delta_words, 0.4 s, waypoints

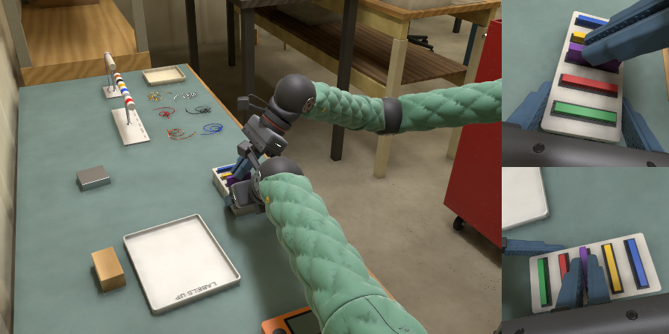R -33 555 871, -59 77 -24, -38 0 92, 7. L -16 593 830, -29 66 70, 92 0 39, 75. Camera 613, -1 53 85, 100 1 0

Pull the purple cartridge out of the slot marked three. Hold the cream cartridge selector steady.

R right 1 up 24 near 1 tipaway 0 close 7 L right 1 down 5 away 1 tipaway 0 close 10
